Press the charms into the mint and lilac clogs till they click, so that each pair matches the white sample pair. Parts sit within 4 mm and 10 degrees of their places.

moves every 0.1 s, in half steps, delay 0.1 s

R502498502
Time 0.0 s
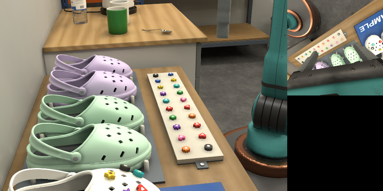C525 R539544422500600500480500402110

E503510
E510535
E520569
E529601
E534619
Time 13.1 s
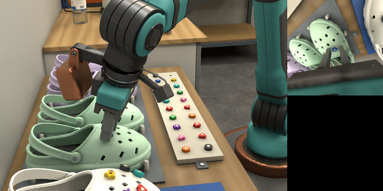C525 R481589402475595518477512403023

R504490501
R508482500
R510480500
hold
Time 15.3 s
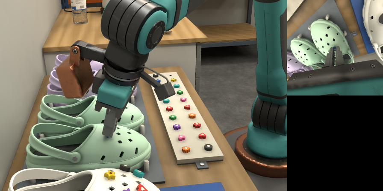C525 R482587402475595518477512403016

R605490585493486485500
R617514597492480481500
R623528603492478479500
R623534603490476477500
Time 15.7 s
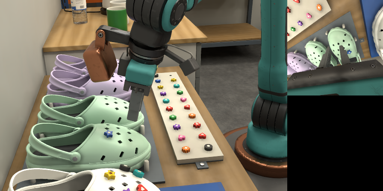C525 R497584413480597513485511402027

R622540603489476477500
R618546599488476477500
R609554592489478480500
R592560576490482484500
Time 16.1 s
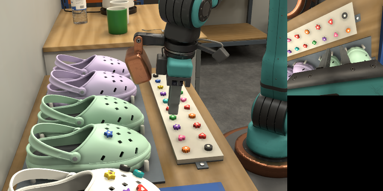C525 R517591431492600505500505400027

R564558554494488488500
R536548530497492492500
R517530513
R506514505
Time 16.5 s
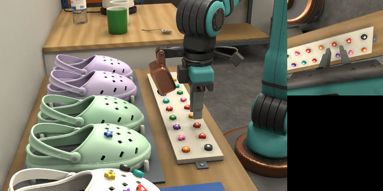C525 R530601441499600501509501400027

hold
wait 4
R504496502
hold
hold
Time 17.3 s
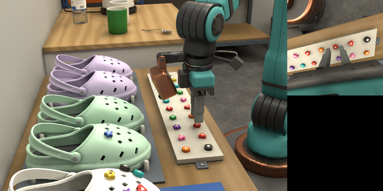C525 R530603442500600500510500401027

R502516500
R500532500498502502500
R500534500
R502518502498502500473
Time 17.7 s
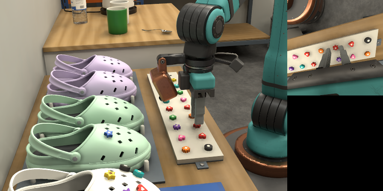C525 R531605442500600500510500401027

R502504502500500500500
hold
hold
R502494500
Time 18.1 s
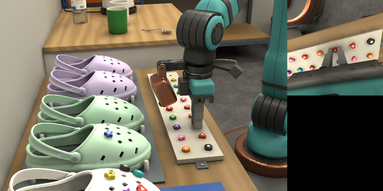C525 R530608442500600500509500400016

R502476500500502500500
R496450498498504502500
R475420488493512505500
R448402475489518507500
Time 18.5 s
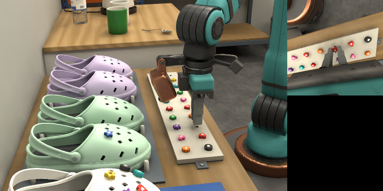C525 R530603441499600499508499400016

R419404458485526509500
R398420448482530509500
R384438440480534512500
R375450438478536511500
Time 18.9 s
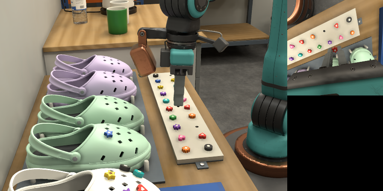C525 R516588434494599491493491401016

R373460434477536512500
R373470434477534509500
R385484438479528508500
R399498445483522506500
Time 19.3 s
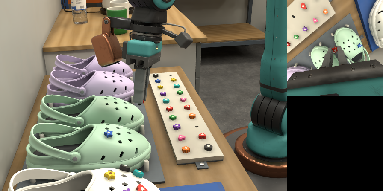C525 R494582423486597481474478406016

R429512459489514505500
R458518474492508503500
R483514487496504501500
hold
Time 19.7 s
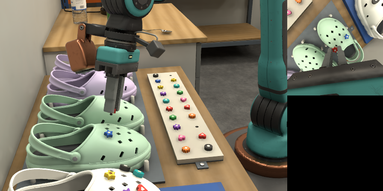C525 R482584416482595476467471410016

hold
hold
R499508498
R495520493
R495526491
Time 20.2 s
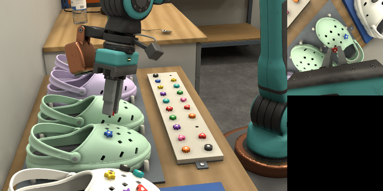C525 R481585415482595476466471411016

R495520493
R499510498
hold
hold
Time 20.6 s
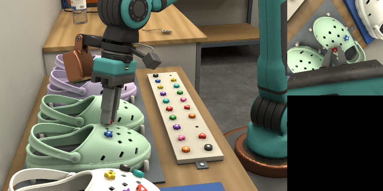C525 R480589414482595476466471411016

hold
R503498501501500502510
R503498501501500502507
hold
hold
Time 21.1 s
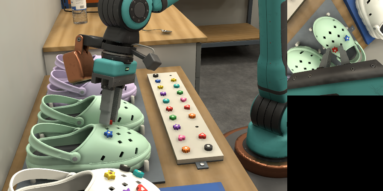C525 R480589414481595476466471411026

R503492503
R504484505
R505480507
R504484505
